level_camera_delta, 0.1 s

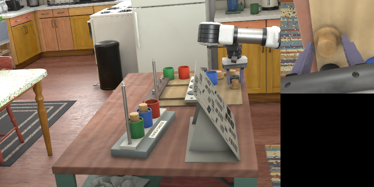R 403 600 1849, 0 100 0, -100 0 1, 51. Base. Camera 1501, -3 31 95, 99 10 0

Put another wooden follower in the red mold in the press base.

R500500500500500500479
